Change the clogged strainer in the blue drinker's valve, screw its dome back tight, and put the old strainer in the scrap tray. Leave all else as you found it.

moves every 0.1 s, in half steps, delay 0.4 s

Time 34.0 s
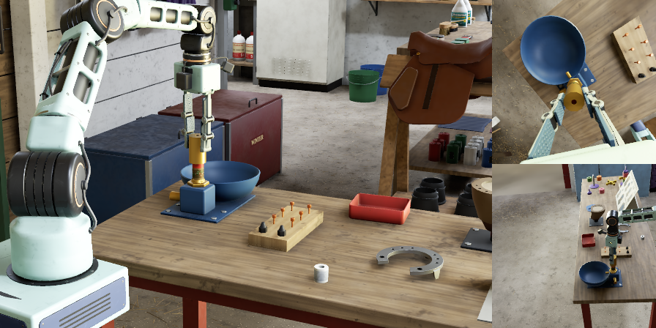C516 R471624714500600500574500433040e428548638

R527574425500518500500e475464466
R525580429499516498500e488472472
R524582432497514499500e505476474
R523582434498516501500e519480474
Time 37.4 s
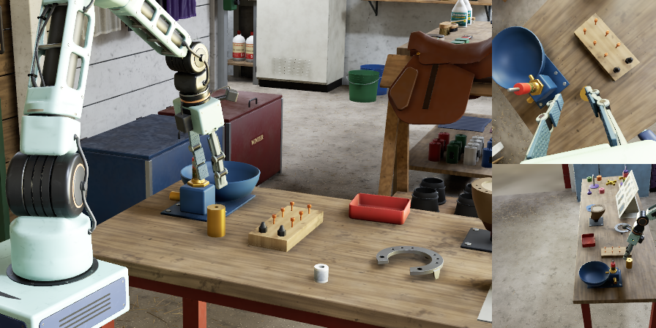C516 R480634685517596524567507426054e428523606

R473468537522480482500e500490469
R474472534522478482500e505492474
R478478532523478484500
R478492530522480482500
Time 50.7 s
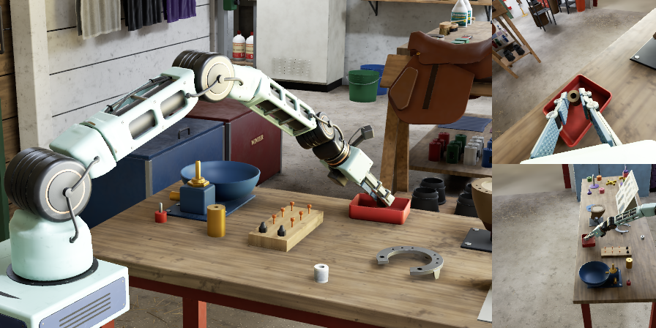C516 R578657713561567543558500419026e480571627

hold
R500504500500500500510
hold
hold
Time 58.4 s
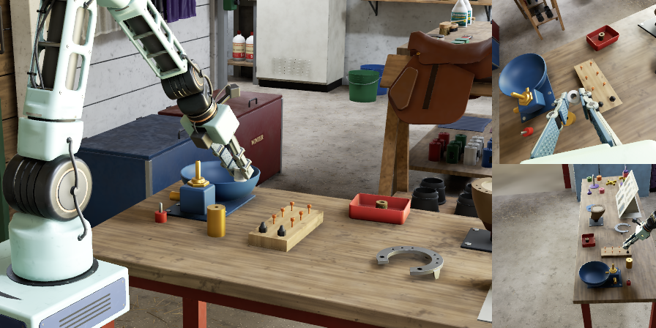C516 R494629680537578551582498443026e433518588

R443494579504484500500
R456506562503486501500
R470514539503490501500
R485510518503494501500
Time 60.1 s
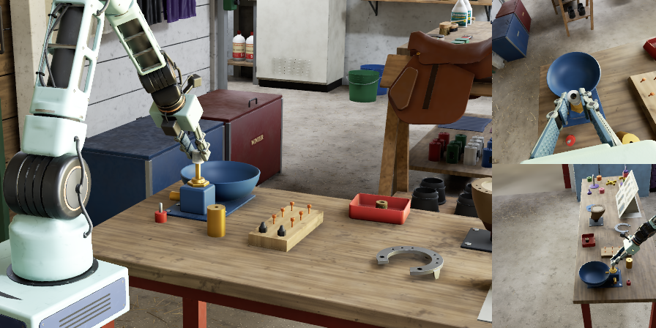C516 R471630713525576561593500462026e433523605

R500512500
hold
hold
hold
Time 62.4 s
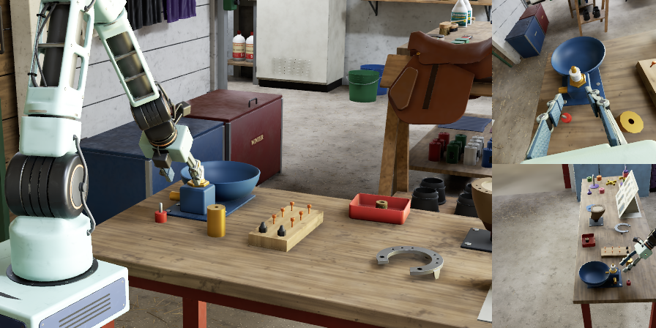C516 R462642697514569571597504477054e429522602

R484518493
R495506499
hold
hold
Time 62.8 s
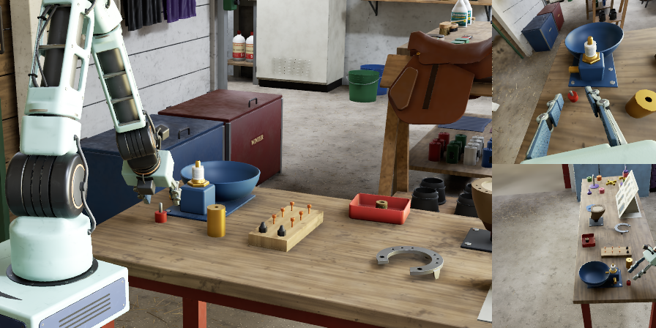C516 R452650690507566575600501490054e428524607

R501514509
R500526519e494522541
R499532526e483528550
R499530526e480528547
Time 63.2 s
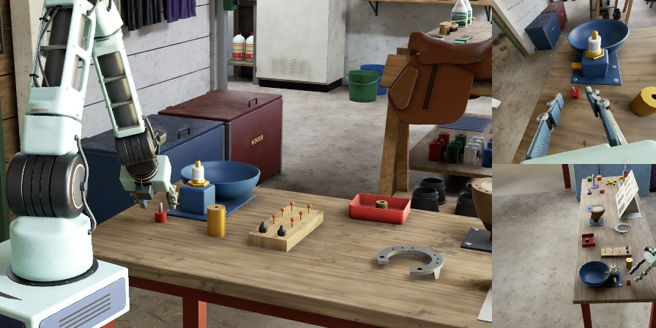C516 R450653689505566575600500493054e428525609

R502524522e482526539
R503518520e485520530
R500510512e490512515
hold
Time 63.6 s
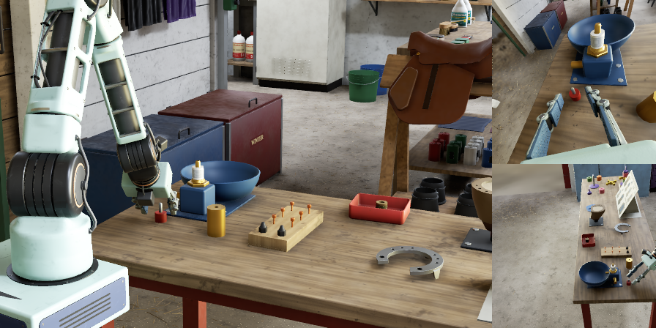C516 R450658693505566575600500494054e426529616

hold
R499498498500500500469
R500500500
hold
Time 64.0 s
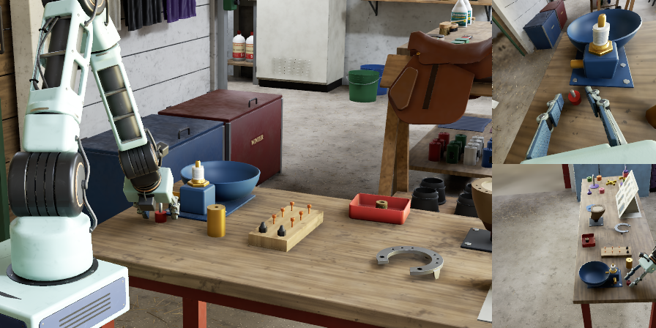C516 R450662696505566575600500494054e423533623

hold
hold
hold
hold
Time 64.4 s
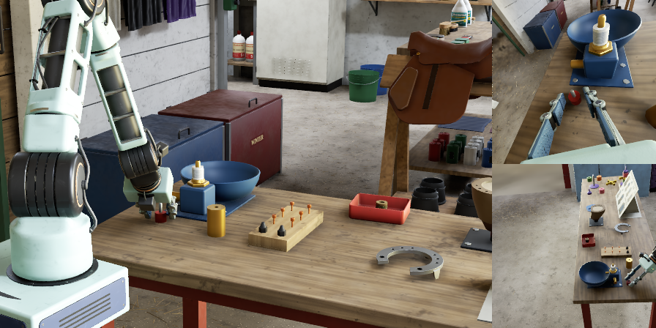C516 R450661696505566575600500494038e423533623

R500500500500500500496
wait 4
R500480500500502500500
R503458501500504500500
R508434502501510502500
R516422507501516502500
R526416512501518502500
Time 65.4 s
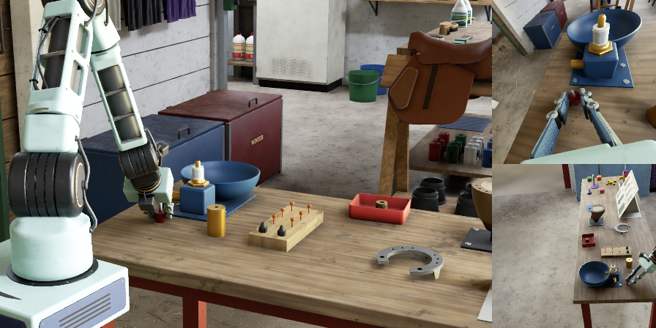C516 R450661696505566575600500493026e423533623

R535416519503518501500
R544420527503518501500
R549428534501518502500
R551444546500518500500
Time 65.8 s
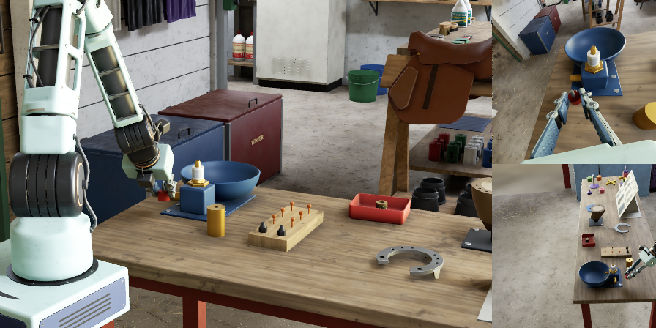C516 R452649697510565575599501486026e422525610

R551460553499516498500
R539486544498512497500
R528504530498508497500
R514506515
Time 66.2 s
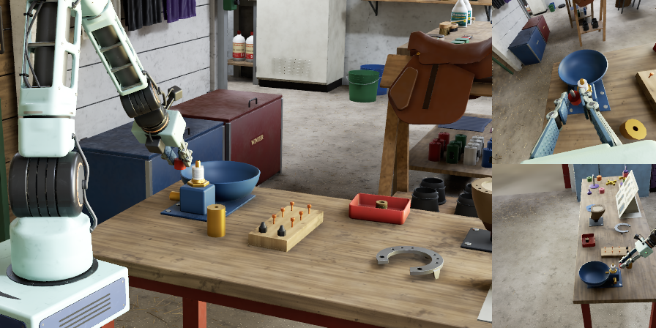C516 R463629704521565573596502471026e423520598

R503504505500502500500
hold
R500500500
R502502499
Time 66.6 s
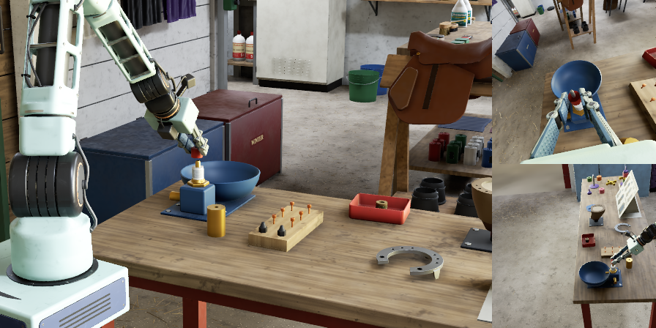C516 R470627712528566570593500464026e423522604

R502514499
R499526498
R498528501
R498524501
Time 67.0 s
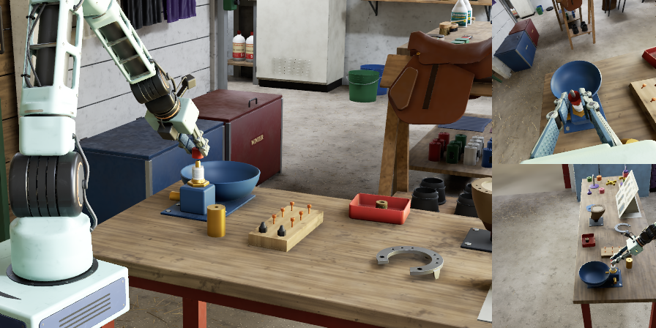C516 R470627712528566570593500463026e422522605

R500516500
hold
hold
R500504500500500500528
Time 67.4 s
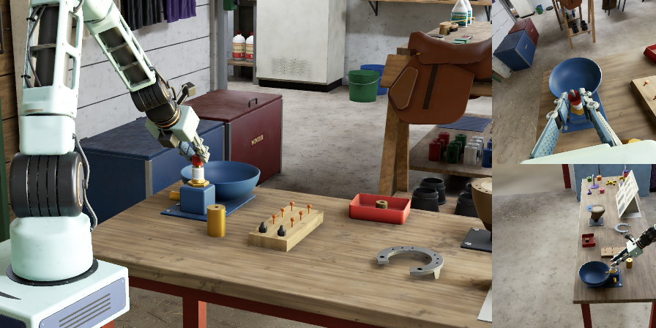C516 R470632712528566570593500463026e421524608

hold
hold
hold
hold
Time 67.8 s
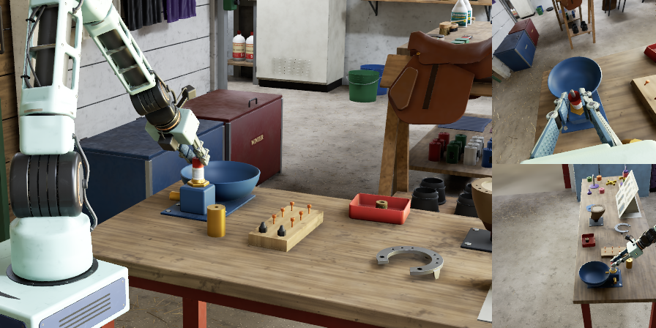C516 R470633712528565570593500463026e421525609

hold
hold
hold
R498488492492504502500
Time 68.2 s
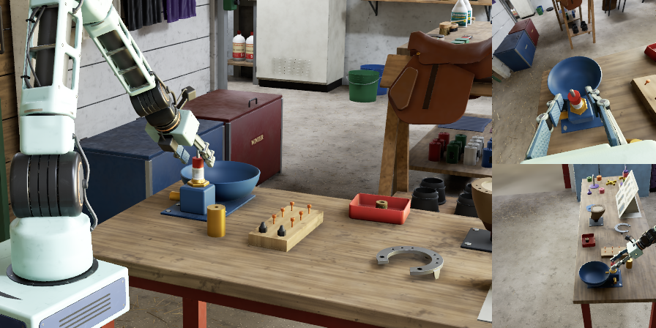C516 R470634712528565570593500463054e420525610

R495476480485508507506
R496468467479512508500
R502472457475516508500
R513486448471518510500
R523506442471518510500e515496486
R529518440472518515500e516500500
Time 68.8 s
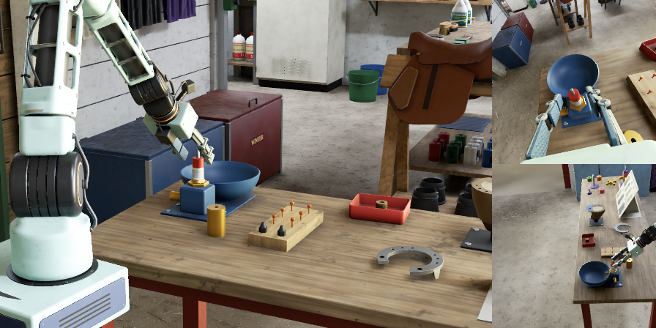C516 R470630709529571564591500459060e422523605

R530524442472516519500e523504507
R532524445474514523500
R530524449475512524500
R527524456476512522500
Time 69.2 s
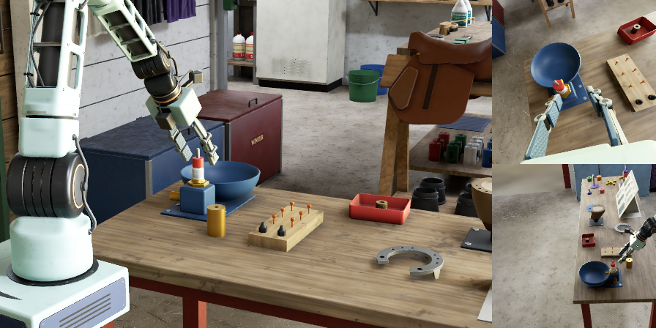C516 R473628697530585544585497447060e426520598

R524528459476512522500
R518534468476512522500
R513536476477512521500
R508534486480510517500
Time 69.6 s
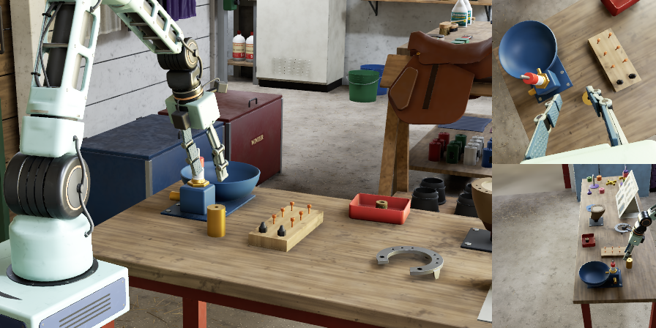C516 R479633687520595526580499440060e432521601

R505528492486508511500
R502516496491504505500
hold
hold
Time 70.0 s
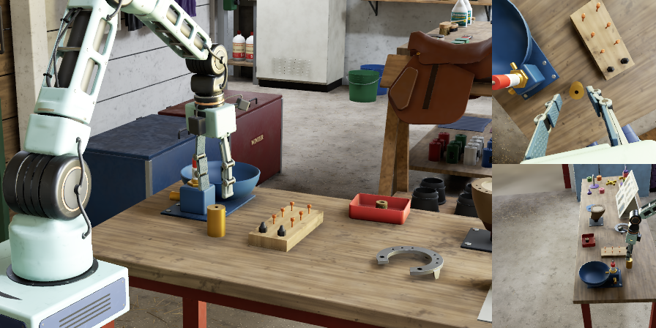C516 R483639679505600507574501433060e439527609

hold
R500516500
R500534500e518508506
R500542500e526510505
R502540499e525510503
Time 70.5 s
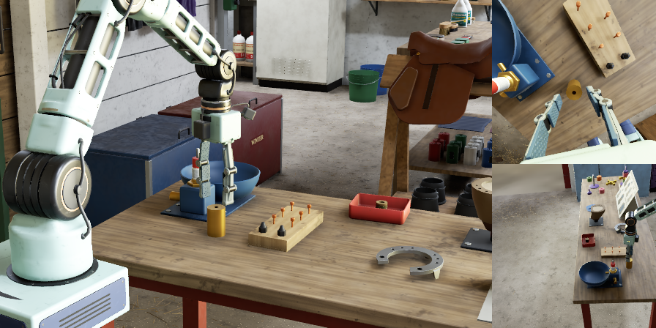C516 R483643678500600500572500430060e443530614

R500534500e521510504
R500528500e516510504
R500516500
hold
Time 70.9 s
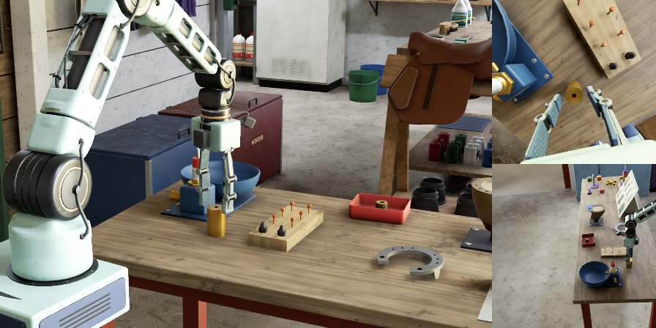C516 R483648678500600499572500430060e446532615

R500500500
R500500500500502500469
hold
hold
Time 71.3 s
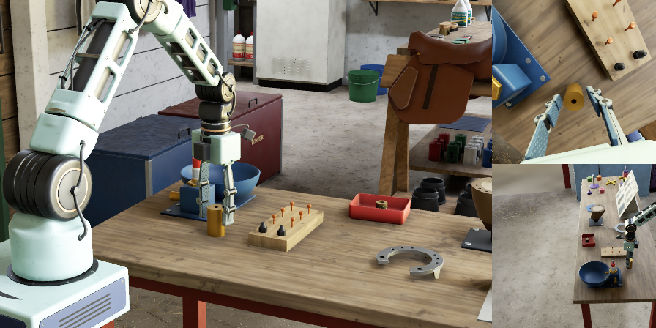C516 R483655678500600499572500430060e449534616

hold
hold
hold
hold
